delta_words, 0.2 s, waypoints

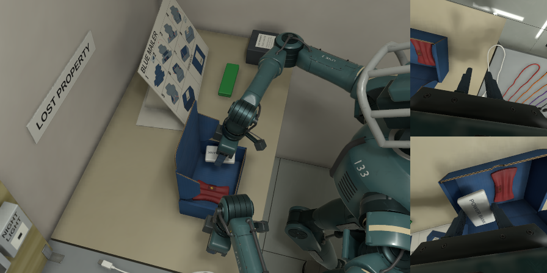R 48 1040 711, -23 97 7, -25 1 -97, 58. L 22 1011 420, -20 98 5, -25 0 -97, 30. Base. Camera 1150, 0 80 60, 100 0 0

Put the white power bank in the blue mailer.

R down 2 tipaway 0 close 5 L right 0 tipaway 0 B500500500
